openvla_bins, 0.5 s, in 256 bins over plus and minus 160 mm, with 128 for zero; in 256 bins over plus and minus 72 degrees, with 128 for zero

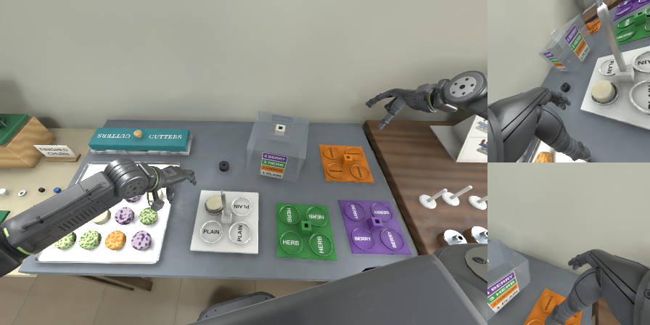R 384 -140 622, -47 50 73, 6 -80 59, 81, tips 13 -11 103, 20 89 104, 5 90 105, -8 33 56, -18 33 50. L -186 86 647, -1 60 80, -63 62 -47, 74, tips 13 4 104, 20 -83 106, 5 -82 105, -8 -35 55, -18 -33 49. Base. Camera 654, 0 -60 -80

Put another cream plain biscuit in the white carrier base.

128 128 128 128 128 128 255 128 128 128 128 128 128 128 128 128 128 128 128 128 128 128 57 129 153 128 146 152 235 128 128 128 128 128 128 128 128 128 128 129 129 128 128 129 128 128 128
